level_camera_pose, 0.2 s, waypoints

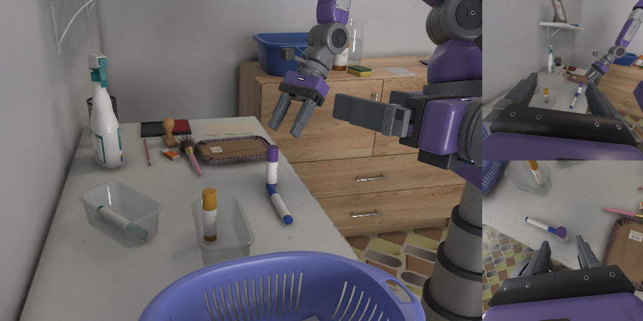R 101 332 896, -43 79 -44, -72 0 70, 50. L 162 156 503, -58 7 81, 81 12 57, 94. Camera 463, 1 42 91, 100 -1 0
R525583474457579456428500570050 L540539376442507581581512557094

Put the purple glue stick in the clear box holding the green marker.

R522589471
